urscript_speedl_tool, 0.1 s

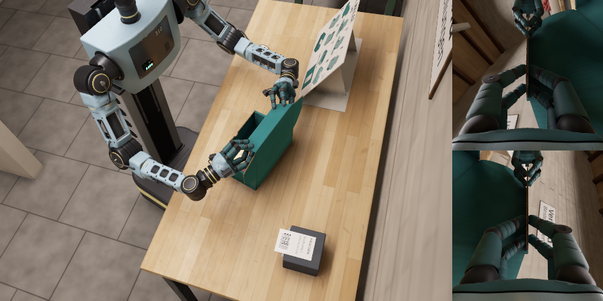R -39 1102 719, 82 -21 53, -41 -86 30, 0, tips 19 -6 130, 19 6 130, -19 6 130, -19 -7 129. L 71 1103 873, -23 -22 -95, 41 86 -30, 0, tips 19 6 130, 19 -7 131, -19 -7 131, -19 6 130. Base. Camera 2119, -9 84 54, 99 10 0

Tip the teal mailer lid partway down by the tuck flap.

speedl(in_tool([-0.007, 0.029, -0.002, 0.33, 0.01, 0.66]), a=5) # right
rq_move(254) # right
set_thumb([0.000, -0.061, 0.025]) # right
set_index([0.000, 0.091, 0.045]) # right
set_middle([0.000, 0.087, 0.040]) # right
set_ring([0.000, -0.075, 0.035]) # right
speedl(in_tool([-0.007, -0.028, 0.004, -0.34, 0.01, -0.66]), a=5) # left
rq_move(254) # left
set_thumb([0.000, 0.056, 0.020]) # left
set_index([0.000, -0.091, 0.040]) # left
set_middle([0.000, -0.091, 0.040]) # left
set_ring([0.000, 0.085, 0.040]) # left
set_base([0.000, 0.000, 0.00])
